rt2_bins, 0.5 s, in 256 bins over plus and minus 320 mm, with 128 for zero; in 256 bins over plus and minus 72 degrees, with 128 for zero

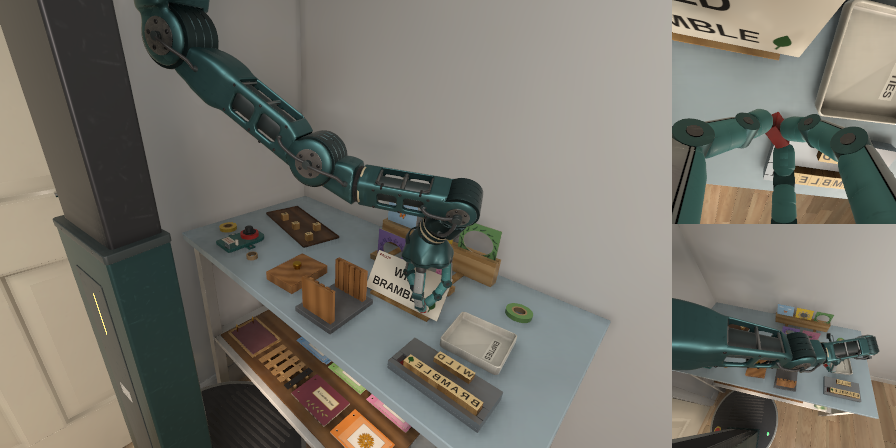R 262 -472 88, 0 -9 -100, -37 -92 8, 14, tips 0 -19 152, 5 3 151, -18 10 152. Camera -330 -689 538, 72 55 -42, 62 -79 2

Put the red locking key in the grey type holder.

0 113 121 128 127 137 215 255 128 128 128 128 128 128 128 128 128
